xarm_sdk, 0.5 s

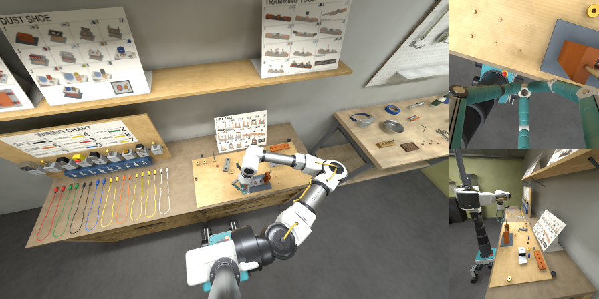R 320 -183 158, -7 8 -99, -24 -97 -6, 12, tips 0 -11 198, 11 6 198, -11 7 199. Base. Camera 50 -24 1085, 53 -11 -84, -21 -98 0
arm.set_servo_cartesian([320.1, -183.4, 157.8, -176.5, 4.8, -13.9])
arm.set_gripper_position(57)
arm.move_thumb(0.0, -11.0, 198.0)
arm.move_index(11.0, 6.4, 198.3)
arm.move_middle(-11.2, 6.7, 198.9)
base.move(0.0, 0.0, 0.0)

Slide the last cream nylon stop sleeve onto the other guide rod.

arm.set_servo_cartesian([349.9, -273.5, 225.7, -177.0, 5.2, -56.8])
arm.set_gripper_position(0)
arm.move_thumb(0.0, -1.1, 194.6)
arm.move_index(-5.0, -0.6, 192.3)
arm.move_middle(5.2, -3.3, 192.0)
base.move(-0.1, 0.1, 0.0)
